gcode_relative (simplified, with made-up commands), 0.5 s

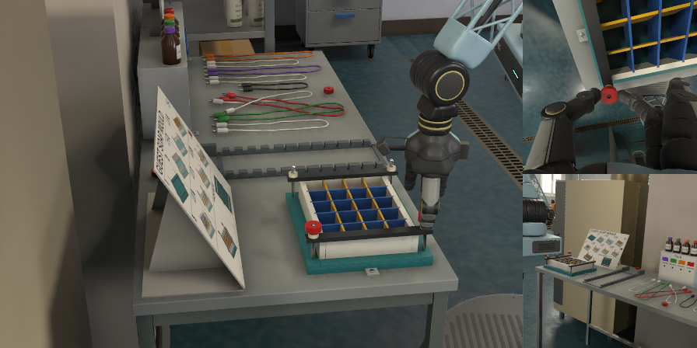R 386 474 990, 0 -4 -100, -5 -100 4, 25, tips 0 -27 176, 30 106 172, 0 22 177, -30 95 177. Base. Camera 570 1829 1736, 9 -89 -44, -100 -9 -2

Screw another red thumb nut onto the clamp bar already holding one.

G91 G1 X0.3 Y0.4 Z-0.1 A-0.3 B0.1 C-23.2 S10.2
